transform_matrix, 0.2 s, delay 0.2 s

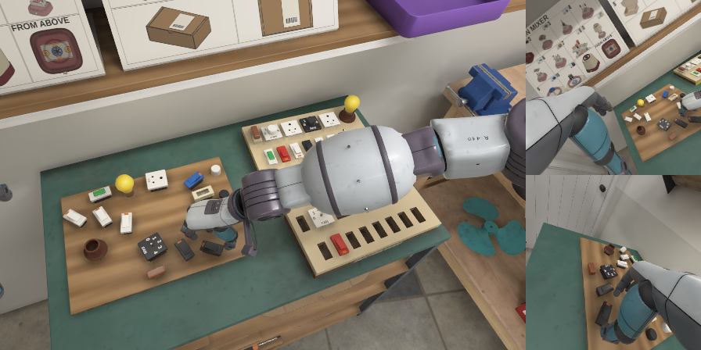R 671 43 74, 0 -1 -100, 58 82 -1, 42, tips 22 15 153, 22 101 155, 8 54 93. L 610 330 412, 0 0 -100, -100 0 0, 119, tips 22 14 152, 30 -130 154, 6 -130 154. Base. Camera 311 92 862, 52 -24 -82, -35 -94 5
right matrix: -0.815 0.579 0.001 0.671 0.579 0.815 -0.007 0.043 -0.005 -0.005 -1.000 0.074; gripper: 0.042; thumb: 0.022 0.015 0.153; index: 0.022 0.101 0.155; middle: 0.008 0.054 0.093
left matrix: -0.001 -1.000 0.000 0.610 -1.000 0.001 -0.003 0.330 0.003 0.000 -1.000 0.412; gripper: 0.119; thumb: 0.022 0.014 0.152; index: 0.030 -0.130 0.154; middle: 0.006 -0.130 0.154
base: 0.000 0.000 0.000

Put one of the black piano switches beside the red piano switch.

right matrix: -0.816 0.578 0.001 0.669 0.578 0.816 -0.007 0.043 -0.005 -0.005 -1.000 0.064; middle: 0.009 0.054 0.093
